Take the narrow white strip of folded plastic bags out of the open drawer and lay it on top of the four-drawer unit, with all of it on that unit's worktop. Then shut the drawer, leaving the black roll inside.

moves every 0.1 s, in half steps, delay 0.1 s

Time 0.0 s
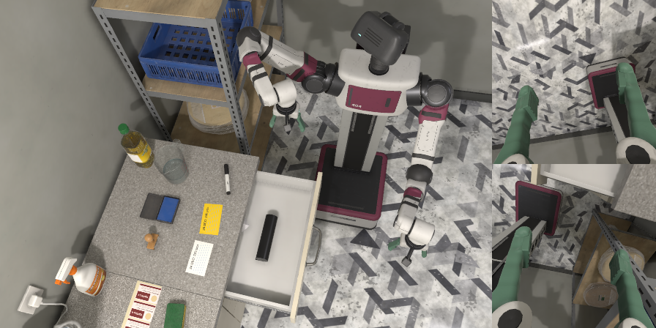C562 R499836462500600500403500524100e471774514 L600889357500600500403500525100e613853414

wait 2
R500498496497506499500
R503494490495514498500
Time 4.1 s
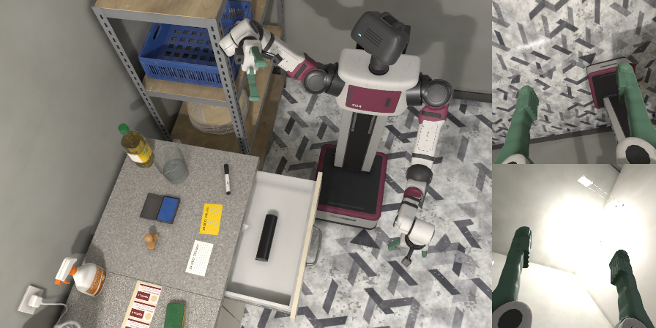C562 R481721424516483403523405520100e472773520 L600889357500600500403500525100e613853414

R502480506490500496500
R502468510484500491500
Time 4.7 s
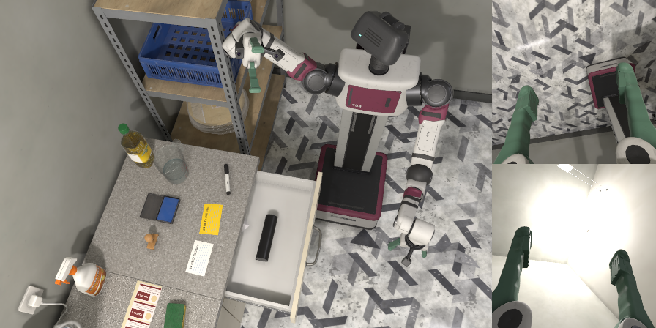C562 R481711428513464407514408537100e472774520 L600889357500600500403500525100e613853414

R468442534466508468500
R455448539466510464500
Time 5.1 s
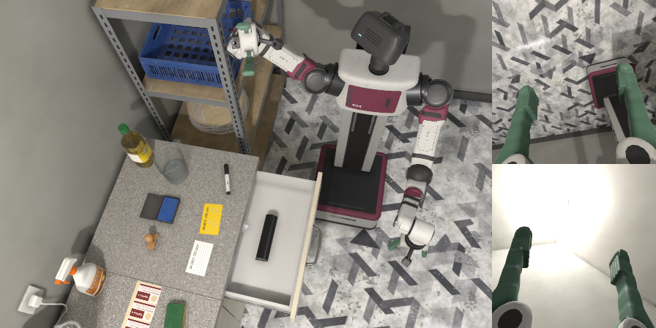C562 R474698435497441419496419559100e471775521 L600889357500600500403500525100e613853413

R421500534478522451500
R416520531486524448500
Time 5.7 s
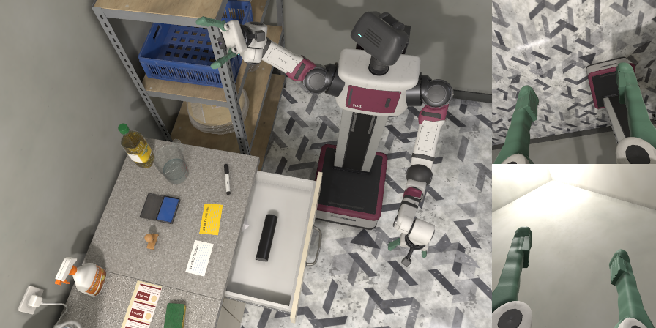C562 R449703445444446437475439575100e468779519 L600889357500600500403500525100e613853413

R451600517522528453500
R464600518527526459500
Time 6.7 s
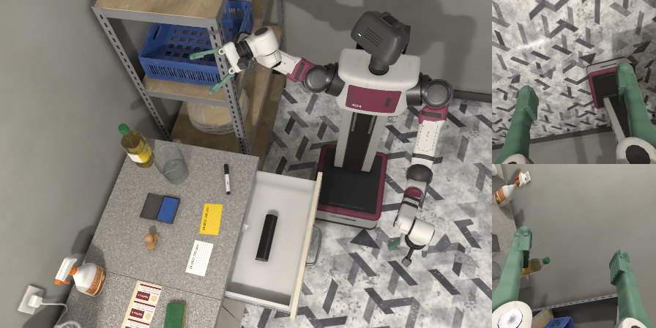C562 R436747456410515460462429559100e466782517 L600889357500600500403500525100e613853414

Re503498501
hold
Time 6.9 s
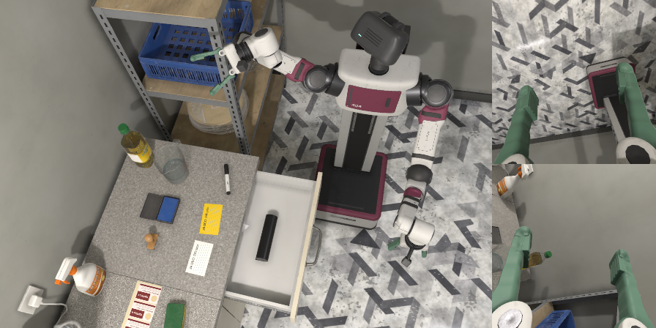C562 R436749457409518462462428557100e466782517 L600889357500600500403500525100e613853413

hold
hold
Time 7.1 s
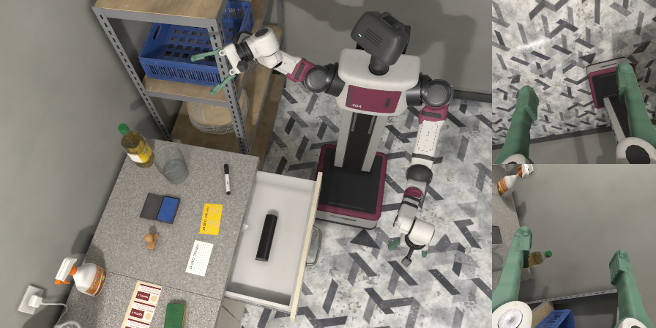C562 R436749457409518462462428557100e466782517 L600889357500600500403500525100e613853413

R497500499501500497500
R494504496
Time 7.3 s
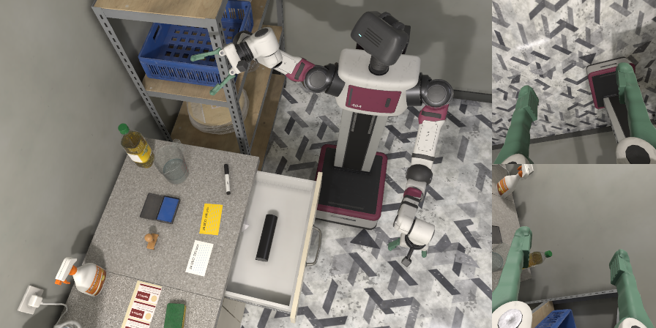C562 R436749457409518462462428557100e466782518 L600889357500600500403500525100e613853413

R491508493498498494500
R481516484496496489500e478524472
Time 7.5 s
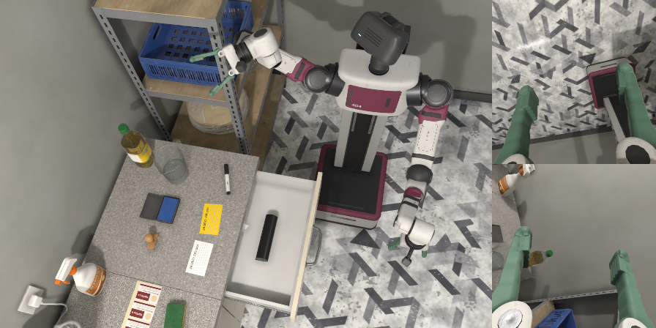C562 R435750456410520462460428557100e467781518 L600889357500600500403500525100e613853413

R471526477496494484500e474530463
R466536468497492482500e477532459
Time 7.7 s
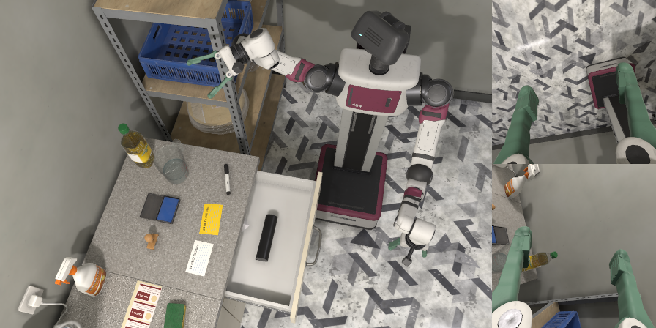C562 R433752454411523460456431558100e464784515 L600889357500600500403500525100e613853413

R463544461498492479500e478536455
R464552452499492475500e479542446
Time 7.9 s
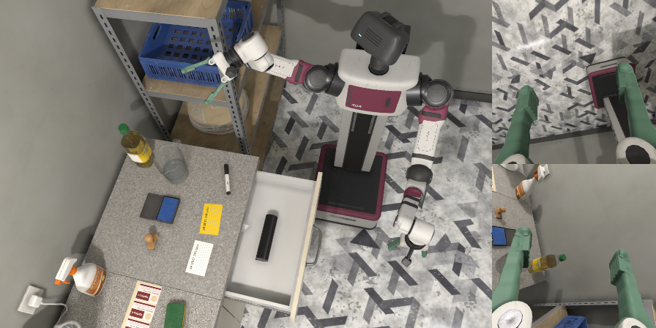C562 R428757449416532456447437556100e461790508 L600889357500600500403500525100e613853413

R464564443499490470500e479546437
R468578431500486468500e485550429
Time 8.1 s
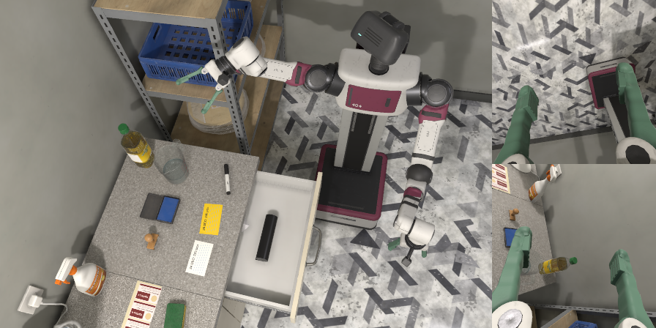C562 R425762445420538454440442555100e459792505 L600889357500600500403500525100e613853414

R474590418502486467500e491554422
R485598407504484466500e496556415
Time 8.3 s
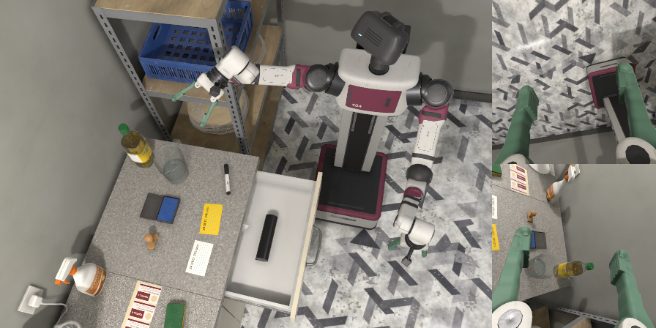C562 R421772437429549449430450551100e457797497 L600889357500600500403500525100e613853414

R501608399508482465500e507556409
R517616392511480463500
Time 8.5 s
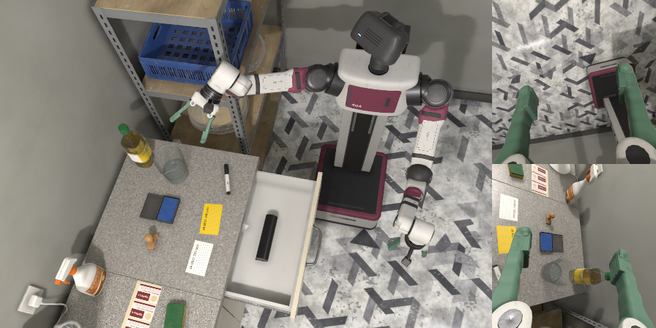C562 R420783426439559446421459545100e457803488 L600889357500600500403500525100e613853414

R537622386513476463500
R557626385516474464500
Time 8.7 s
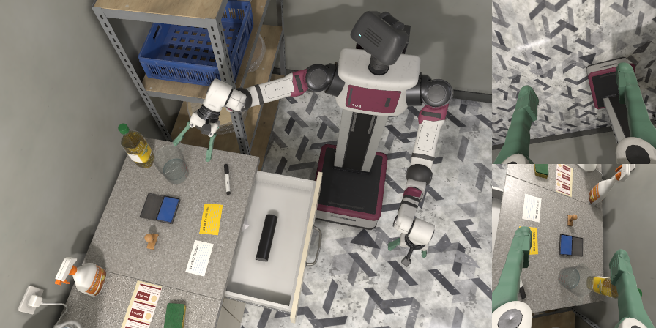C562 R422797413454569445412470536100e459810477 L600889357500600500403500525100e613853414

R573626387516476465500
R585622393518482469500
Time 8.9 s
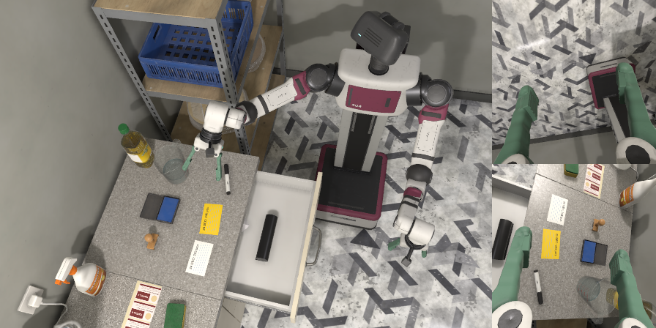C562 R429811401470578446405481526100e463815466 L600889357500600500403500525100e613853414

R586620403515490473500
R584616413515500477500
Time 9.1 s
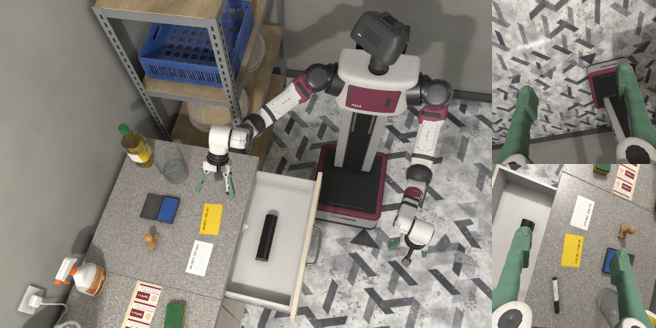C562 R439825389482585450402491519100e469821456 L600889357500600500403500525100e613853414

R583614426515508483500
R584608436515510488500
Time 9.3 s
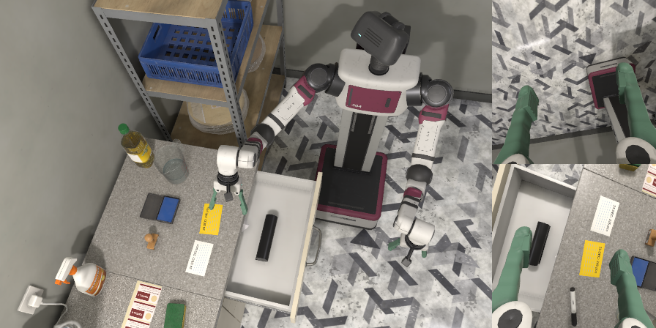C562 R448838379489589455402498519100e477826448 L600889357500600500403500525100e613853414

R585600449513508490500
R585590460514506492500
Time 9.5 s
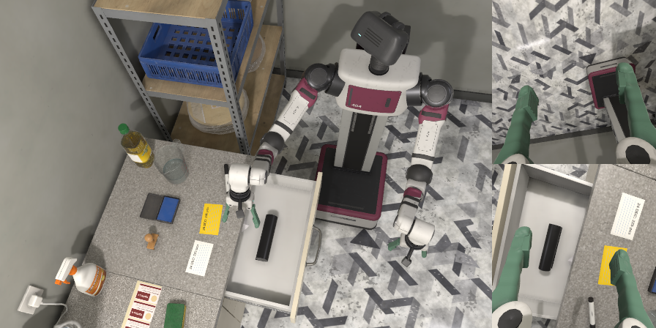C562 R458850373492592461403501523100e485830442 L600889356500600500403500525100e613853414

R581578470514504497500
R575566477513500499500
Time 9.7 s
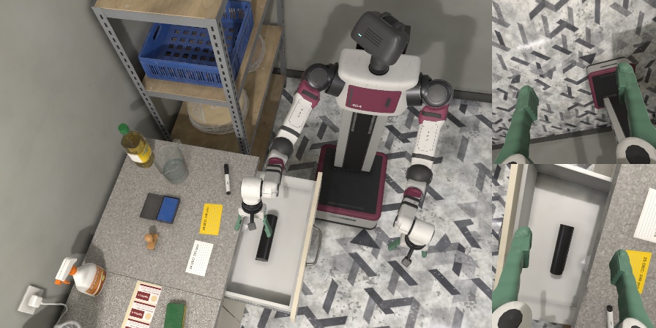C562 R467860369493594466403502525100e493834438 L600889356500600500403500525100e613853414

R567554484510500498500
R554542489508500499500
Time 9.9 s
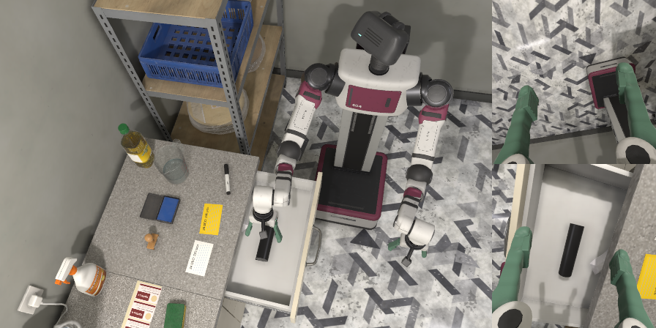C562 R475867366494595471403501525100e499837435 L600889357500600500403500525100e613853414

R541532495506500500500
R526520496504500500500
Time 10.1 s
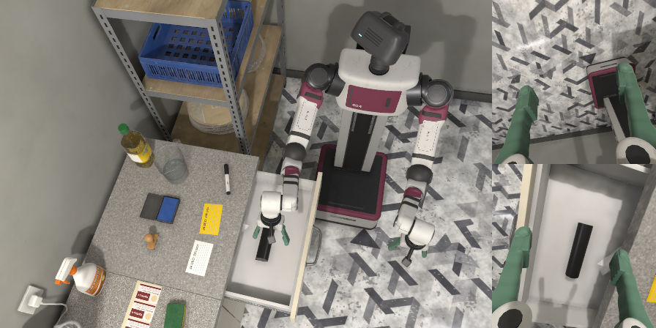C562 R481872365494596474403500525100e505839434 L600889357500600500403500525100e613853414

R513510499
hold
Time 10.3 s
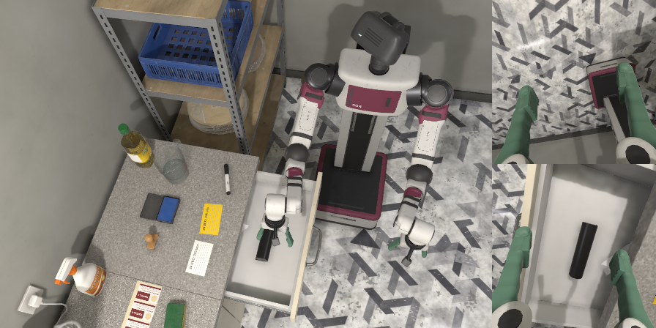C562 R483873365494597475403500525100e506839433 L600889357500600500403500525100e613853414

hold
hold
R500506500e500506500 L500506500e500508500
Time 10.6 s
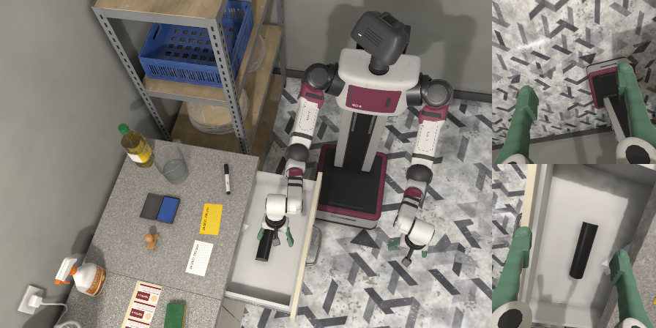C562 R483873365494597475403500525100e507839433 L600889357500600500403500525100e613853414

R500520500e500522500 L500522500e500522500
R500536500e500536500 L500536500e500536500
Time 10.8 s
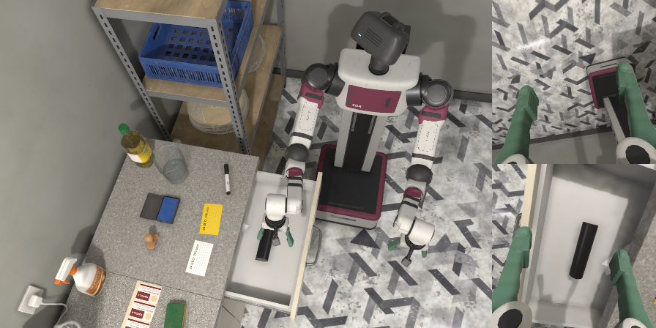C562 R483873365494597475403500525100e507839433 L600890357500600500403500525100e613853414

R500548500e501544502 L500548500e501544502
R500554500e501546502 L500552500e501546502
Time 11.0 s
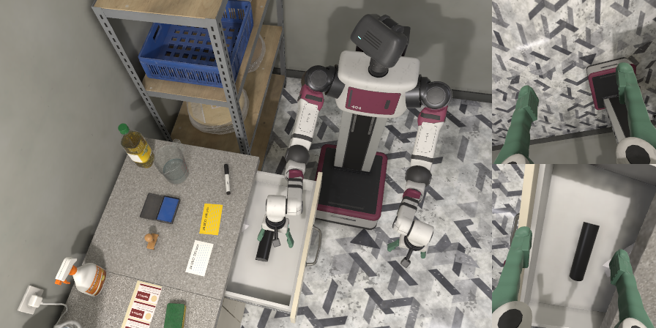C562 R483879365494597475403500525100e507846434 L600895357500600500403500525100e613860414

R500546500e500542500 L500546500e501542502
R500538500e500540500 L500540500e500540500
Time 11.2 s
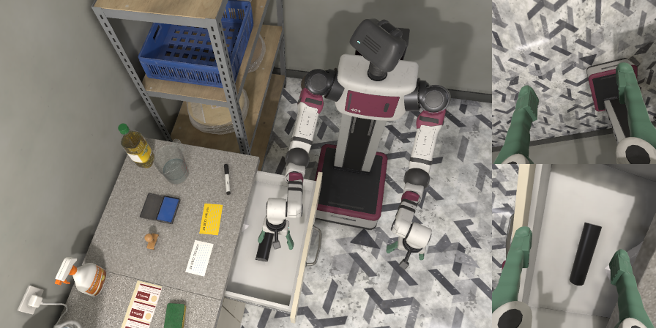C562 R483884365494597475403500525100e507849434 L600900357500600500403500525100e613862414

R500536500e500540500 L501538502e500540500
R500538500e500540500 L501538502e500540500
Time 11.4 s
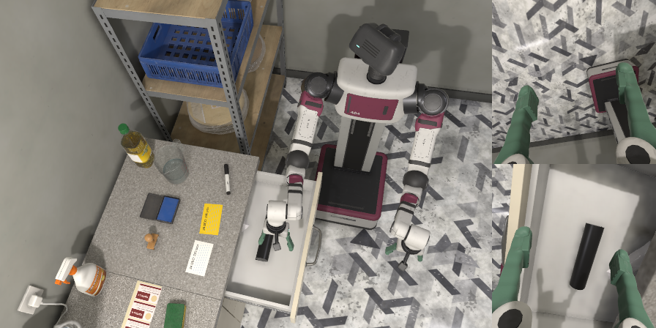C562 R483888365494597475403500525100e507853434 L600905356500600500403500525100e613867414

R500538500e500538500 L500538500e500538500
R500532500e499536498 L500532500e499536498
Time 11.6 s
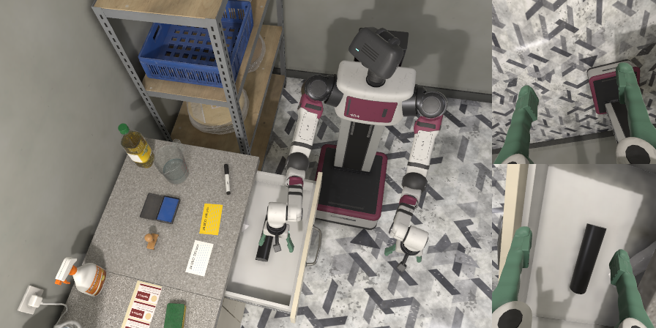C562 R483892365494597475403500525100e507858434 L600909357500600500403500525100e613871414

R500520500e499528498 L500518500e501530497
hold
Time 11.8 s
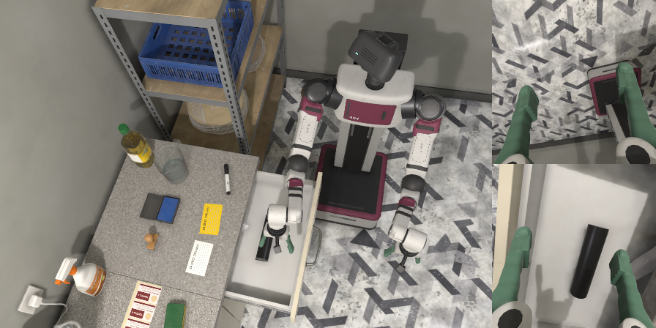C562 R483896365494597475403500525100e507862434 L600913357500600500403500525100e613875414

hold
R501498502
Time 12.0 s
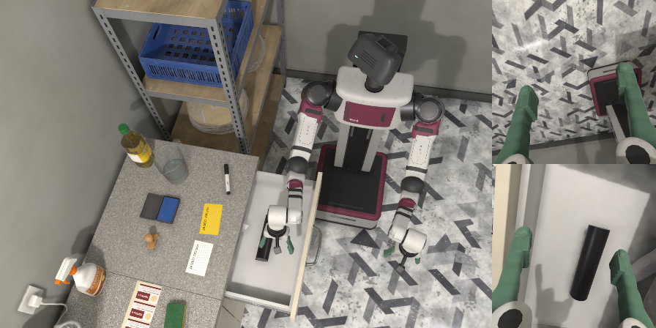C562 R483897365494597475403500525100e507863433 L600914357500600500403500525100e613877413

hold
L500502500
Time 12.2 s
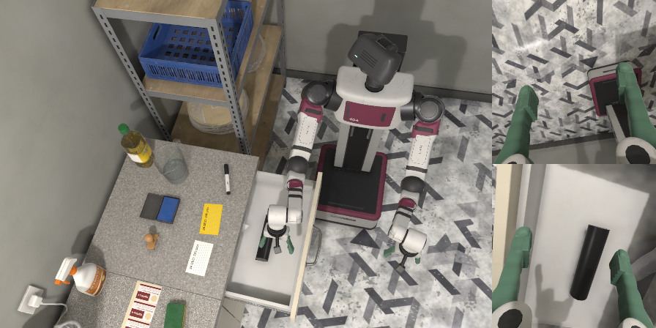C562 R483897365494597475403500525100e507863433 L600913357500600500403500525100e613877413

R502510499500500500484 L507504497
R504530500 L523506493500496500500
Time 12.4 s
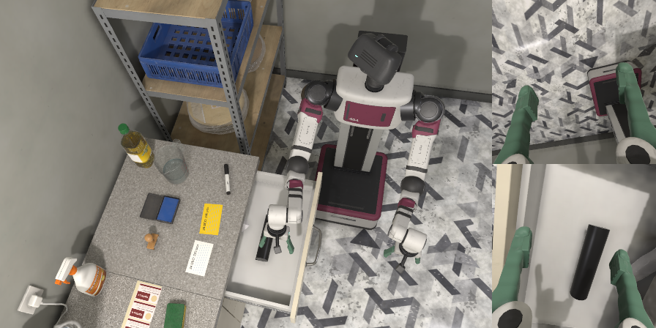C562 R483897365494597475403500525100e507863434 L600914357500600500403500525100e613877413

R504550500 L541510488501492502500
R508568499 L555512482501490502500
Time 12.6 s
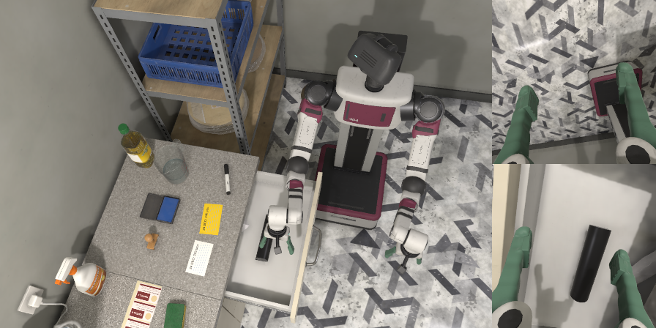C562 R483900365494597475403500525100e507865434 L603914356500600500403500524100e614877413

R512570497 L569514479499488503500
R516556496 L580516479499486503500
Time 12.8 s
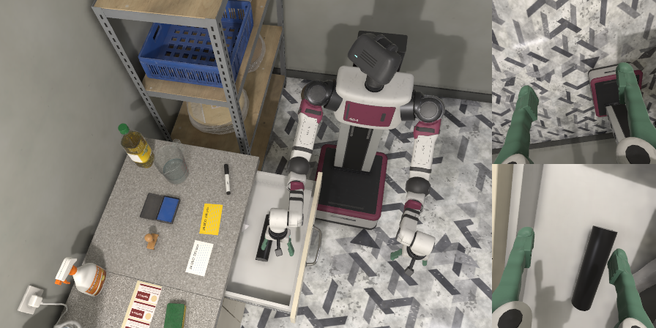C562 R484907365494597475403500525091e508867435 L608915354499600500402499520100e619877412

R521534494 L581512483499486503500
R529516493 L573508488499488503500
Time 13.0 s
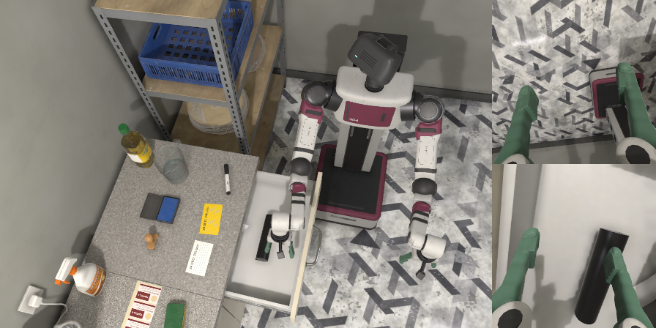C562 R486915364494597475403500525084e511870435 L620918351498600500401498513100e627876410

R538504492 L561506491497490503500
R543500489 L545504493499492503500
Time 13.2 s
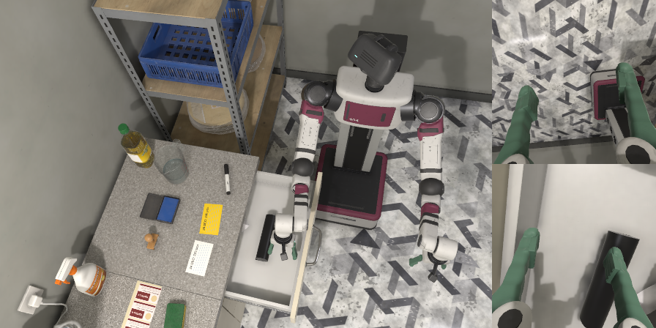C562 R489916364494597475403500525084e512870435 L626918350497600500401497510100e630876410

R553500487 L528502495498494501500
R563500486
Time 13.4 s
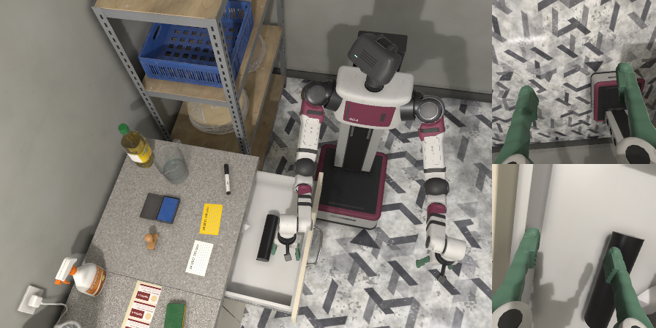C562 R494916363493597475403500525083e516870434 L631919349496600499400496506100e634875410

R567500484
R567500484
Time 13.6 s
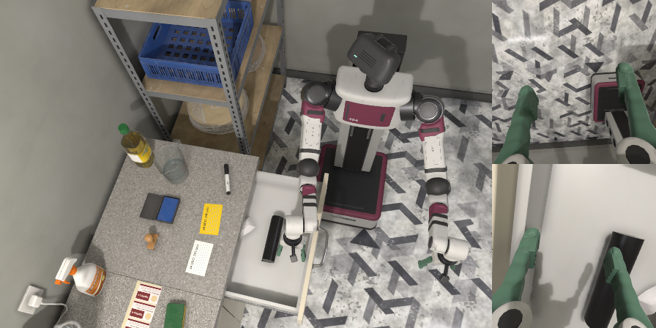C562 R498916361493596475403500525083e518870434 L632919349496600498400496506100e635875410

R563500486 L502500499
R561500485
